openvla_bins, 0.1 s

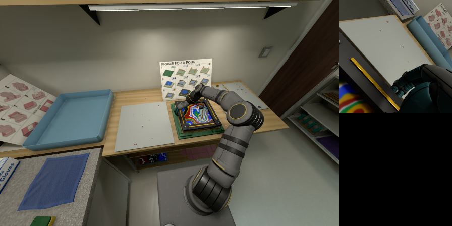R 77 7 781, -3 63 78, -99 11 -12, 32, tips 13 16 104, 18 60 105, 5 61 105. Base. Head -9 49. Camera 653, 0 -66 -75

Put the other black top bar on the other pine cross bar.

128 128 128 128 128 128 55 128 128 128 128 128 128 128 128 128 128 128 128 128 128
